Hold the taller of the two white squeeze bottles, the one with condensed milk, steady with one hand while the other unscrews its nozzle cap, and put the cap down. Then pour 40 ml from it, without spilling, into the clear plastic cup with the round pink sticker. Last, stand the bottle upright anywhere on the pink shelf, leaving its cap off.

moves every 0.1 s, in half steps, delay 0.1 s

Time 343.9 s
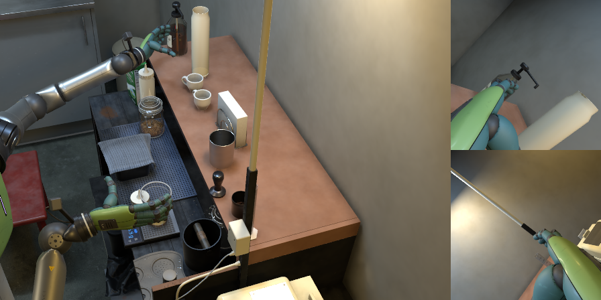C542 R457733473543490590589489456096t515464606i521630607m504631608r487631605l469625583e401801382 L461762683598503519519507402096t515536606i521371607m504370608r487369604l470377585e347787612

hold
hold
hold
hold
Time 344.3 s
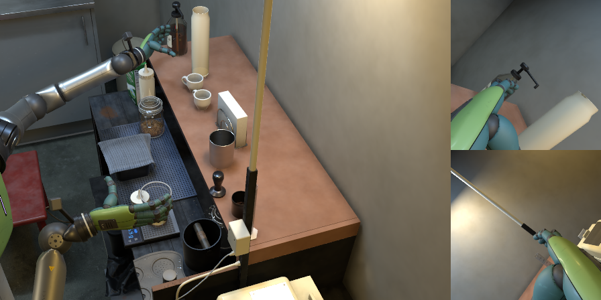C542 R457733473543490590589489456096t515464606i521630607m504631608r487631605l469625583e401801382 L461762683598503519519507402096t515536606i521371607m504370608r487369604l470377585e347787612

hold
hold
hold
hold
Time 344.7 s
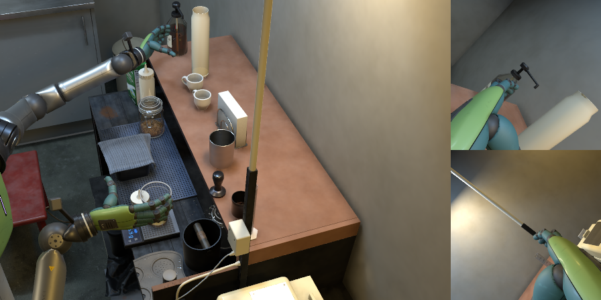C542 R457733473543490590589489456096t515464606i521630607m504631608r487631605l469625583e401801382 L461762683598503519519507402096t515536606i521371607m504370608r487369604l470377585e347787612

done
